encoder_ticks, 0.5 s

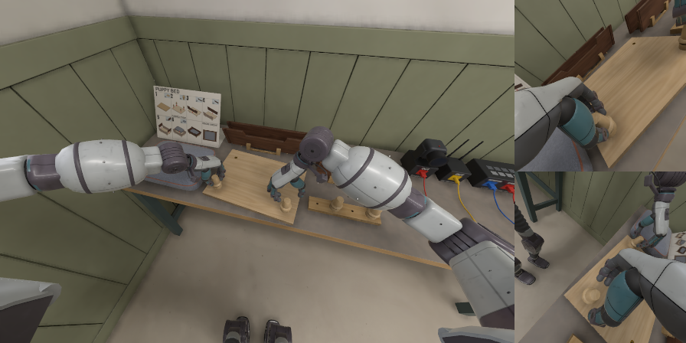R joints 53 40 -54 118 68 -89 -27, 498 -86 954, 0 -29 -96, -1 96 -29, 65, tips 22 15 153, 33 100 155, 9 100 154. L joints 79 66 -96 115 49 -37 33, 592 242 894, 1 0 -100, -84 55 -1, 26, tips 21 -35 153, 33 -81 155, 8 -81 154. Torso joints 551. Base. Head 5 50. Camera 127 6 1527, 64 6 -76, 9 -100 0
2651,2501,1439,3394,2826,1037,1739,65,22,15,153,33,100,155,9,100,154,2947,2794,953,3351,2610,1633,2420,26,21,-35,153,33,-81,155,8,-81,154,551,0,0,2048,2104,2616

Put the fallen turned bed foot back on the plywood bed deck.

2655,2500,1440,3395,2826,1034,1741,65,22,16,153,33,100,155,9,100,154,3053,2772,842,3264,3076,1711,1799,11,26,-71,140,31,-60,148,8,-63,146,550,0,0,2048,2105,2616
